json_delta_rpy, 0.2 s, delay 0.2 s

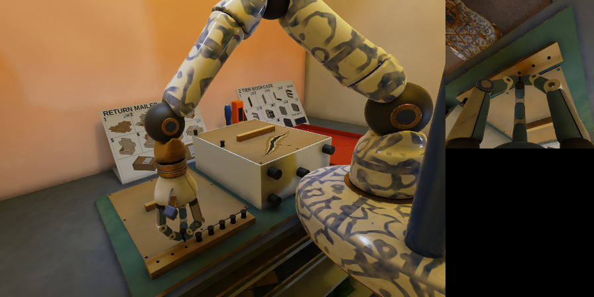R 296 393 73, 0 -1 -100, 88 47 0, 7, tips 0 -11 145, 10 5 145, -10 6 145. Base. Camera -130 567 434, 76 -54 -35, -60 -80 -7

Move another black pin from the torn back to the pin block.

{"arm": {"position": {"x": -0.1, "y": 0.3, "z": -0.6}, "grip": 0.00}}
